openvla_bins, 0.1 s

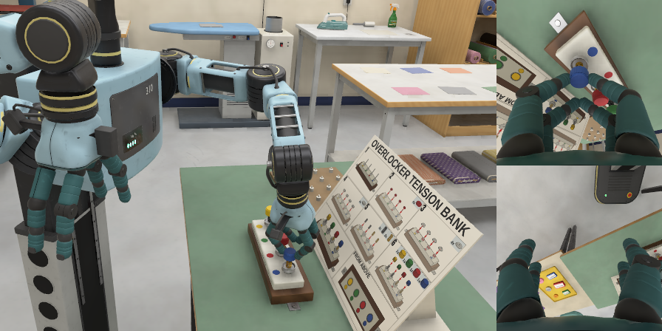R -205 62 565, -5 90 44, 28 -41 87, 112, tips 19 -66 131, 19 66 131, -19 66 131, -19 -66 131. L 95 167 946, 8 77 63, -89 -24 40, 18, tips 19 17 130, 19 -17 131, -19 -5 127, -19 7 127. Base. Camera 660, 5 -90 -44

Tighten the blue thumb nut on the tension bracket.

128 128 128 128 128 128 255 128 128 128 128 128 128 128 128 128 128 128 128 130 129 126 126 170 147 8 128 128 128 128 128 128 128 128 128 128 128 128 128 128 128
